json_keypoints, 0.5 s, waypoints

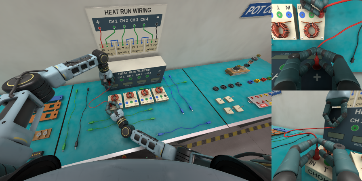R 432 181 70, 79 62 2, 61 -79 7, 0, tips 19 -6 130, 19 7 130, -19 13 130, -19 -12 130. L 564 196 125, -4 0 -100, -20 98 0, 0, tips 18 6 129, 19 -7 130, -19 -12 130, -19 12 130. Base. Head 0 53. Camera 127 2 630, 60 0 -80, 0 -100 0
{"right": {"points": [337.5, 106.9, 68.0, 426.0, 188.6, 69.2, 438.2, 172.8, 70.6], "thumb": [18.6, -5.6, 129.5], "index": [18.6, 6.8, 129.8], "middle": [-18.6, 12.6, 130.3], "ring": [-18.6, -11.9, 130.1]}, "left": {"points": [569.2, 196.1, 244.6, 562.0, 205.5, 124.8, 566.1, 185.9, 124.7], "thumb": [18.3, 5.6, 129.2], "index": [18.6, -7.0, 129.6], "middle": [-18.6, -12.2, 130.1], "ring": [-18.6, 12.4, 130.3]}, "base": [0.0, 0.0, 0.000], "head": [-0.001, 0.920]}

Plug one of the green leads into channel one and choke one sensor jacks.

{"right": {"points": [312.7, 84.5, 77.6, 392.6, 176.2, 77.4, 418.1, 145.2, 80.9], "thumb": [18.6, -18.0, 131.1], "index": [18.6, 19.1, 131.2], "middle": [-18.6, 18.8, 131.4], "ring": [-18.6, -18.7, 130.6]}, "left": {"points": [561.8, 195.3, 278.9, 550.5, 215.8, 159.2, 561.3, 173.1, 159.0], "thumb": [18.3, 20.7, 131.5], "index": [18.6, -20.0, 130.6], "middle": [-18.6, -20.9, 130.8], "ring": [-18.6, 19.5, 131.2]}, "base": [-0.1, 0.0, 0.000], "head": [-0.002, 0.919]}
